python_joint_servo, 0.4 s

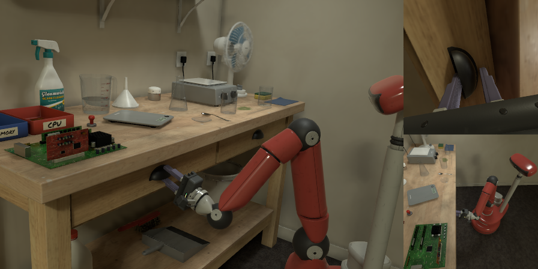R joints 13 6 20 134 47 -85 58, 534 -113 47, 66 -67 34, -24 24 94, 31. Torso joints 128. Camera 651 1012 488, -19 -95 -26, -98 18 7
arm.servo_j([0.227, 0.112, 0.351, 2.345, 0.823, -1.486, 1.018])
arm.gripper.move(0.031)
torso.move(0.128)

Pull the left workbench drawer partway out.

arm.servo_j([0.204, 0.078, 0.369, 2.375, 0.861, -1.502, 1.008])
arm.gripper.move(0.000)
